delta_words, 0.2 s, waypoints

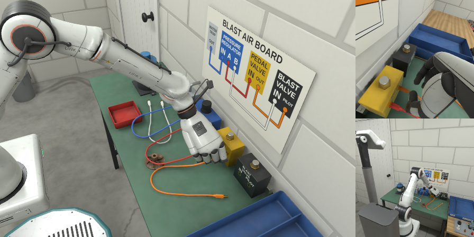R 145 716 607, 29 93 22, 43 7 -90, 8, tips 25 46 155, 25 88 157, 9 61 105, -14 57 94, -31 55 85. Base. Camera 796, 1 67 74, 100 -1 0

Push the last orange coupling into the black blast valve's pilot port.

R left 1 down 1 tipaway 0 close 1t500500500i500499500m500500500r500500500l501500499 B500500500
